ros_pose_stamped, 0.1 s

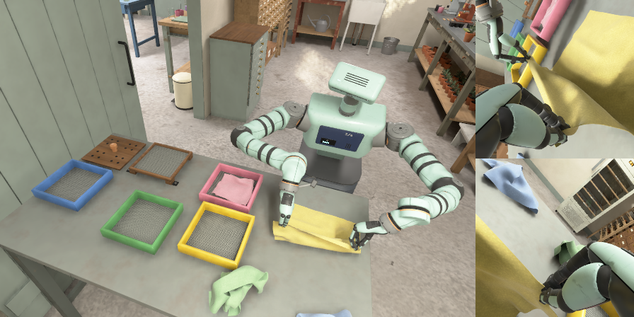R 659 -139 99, 4 -1 -100, 100 0 4, 0, tips 12 34 105, 16 42 105, 4 39 106. L 658 104 98, 23 1 -97, -2 100 1, 0, tips 10 -38 104, 19 -40 105, 3 -45 107. Base. Camera 1279 -128 858, -74 -22 -63, -32 95 4
right_pose: {position: {x: 0.6586, y: -0.1388, z: 0.0987}, orientation: {x: 0.707, y: 0.707, z: 0.013, w: 0.017}}
right_gripper: {position: 0.0000}
right_thumb: {thumb_x: 0.0115, thumb_y: 0.0338, thumb_z: 0.1046}
right_index: {index_x: 0.0162, index_y: 0.0424, index_z: 0.1055}
right_middle: {middle_x: 0.0038, middle_y: 0.0391, middle_z: 0.1056}
left_pose: {position: {x: 0.6584, y: 0.1042, z: 0.0982}, orientation: {x: -0.007, y: 0.994, z: 0.005, w: 0.113}}
left_gripper: {position: 0.0000}
left_thumb: {thumb_x: 0.0099, thumb_y: -0.0376, thumb_z: 0.1044}
left_index: {index_x: 0.0190, index_y: -0.0400, index_z: 0.1048}
left_middle: {middle_x: 0.0028, middle_y: -0.0450, middle_z: 0.1069}
base: {forward: 0.0000, left: 0.0000, turn_left: 0.000}

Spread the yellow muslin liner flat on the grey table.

right_pose: {position: {x: 0.6763, y: -0.1383, z: 0.0819}, orientation: {x: 0.707, y: 0.707, z: 0.006, w: 0.005}}
right_thumb: {thumb_x: 0.0139, thumb_y: 0.0491, thumb_z: 0.0987}
right_index: {index_x: 0.0163, index_y: 0.0305, index_z: 0.1005}
right_middle: {middle_x: 0.0038, middle_y: 0.0349, middle_z: 0.1030}
left_pose: {position: {x: 0.6767, y: 0.1054, z: 0.0804}, orientation: {x: -0.047, y: 0.994, z: 0.003, w: 0.098}}
left_thumb: {thumb_x: 0.0143, thumb_y: -0.0520, thumb_z: 0.0988}
left_index: {index_x: 0.0163, index_y: -0.0298, index_z: 0.1004}
left_middle: {middle_x: 0.0040, middle_y: -0.0370, middle_z: 0.1030}
base: {forward: 0.0001, left: 0.0001, turn_left: 0.000}
